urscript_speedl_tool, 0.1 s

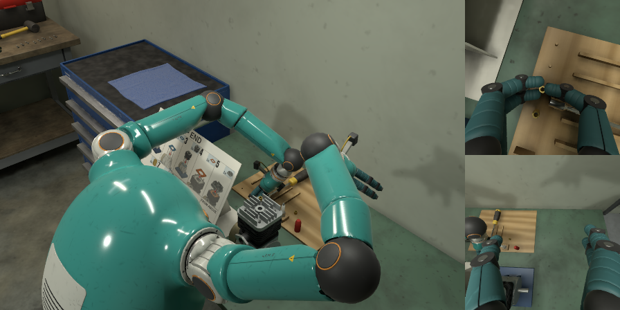R 291 677 815, 49 72 49, 71 0 -70, 126, tips 0 -75 146, 12 74 147, -12 74 147. L 85 996 1091, -43 87 24, 57 5 82, 2, tips 0 11 130, 12 -6 130, -12 -10 131. Base. Camera 1017, 0 60 80, 100 0 0

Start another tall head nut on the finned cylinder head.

speedl(in_tool([0.000, 0.000, 0.000, 0.00, 0.00, 0.00]), a=5) # right
rq_move(0) # right
set_thumb([0.000, 0.000, 0.000]) # right
set_index([0.000, 0.000, 0.000]) # right
set_middle([0.000, 0.000, 0.000]) # right
speedl(in_tool([0.045, -0.005, -0.081, 0.00, 0.00, 0.00]), a=5) # left
rq_move(255) # left
set_thumb([0.000, 0.000, 0.000]) # left
set_index([0.000, 0.000, 0.000]) # left
set_middle([0.000, 0.000, 0.000]) # left
set_base([0.000, 0.000, 0.00])
